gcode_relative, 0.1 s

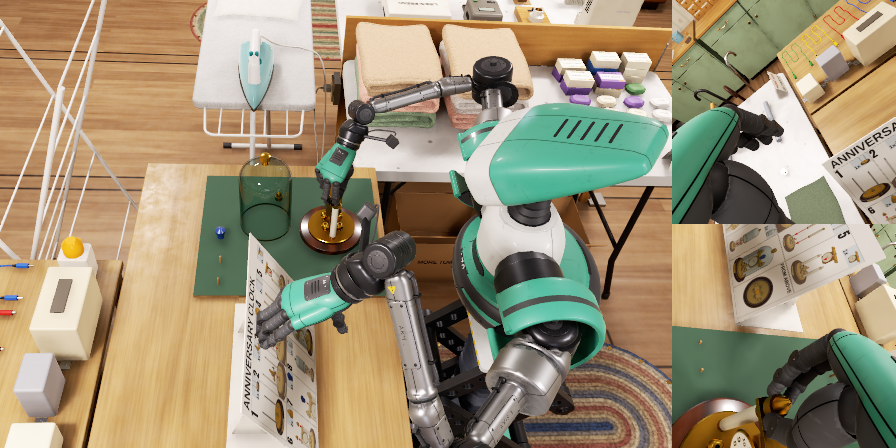R 339 -345 186, 1 0 -100, 57 82 0, 12, tips 16 31 124, 24 58 126, 6 59 125, -10 43 56, -22 42 51. L 437 240 491, 0 0 -100, -100 0 0, 96, tips 15 12 123, 21 -106 124, 4 -106 125, -13 -107 122, -28 -104 102. Base. Camera 473 801 1336, -8 -67 -73, -100 4 7

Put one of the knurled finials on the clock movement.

T1 G91 G1 X0.6 Y-0.1 Z0.6 A0.0 B0.2 C-8.7 S0.0
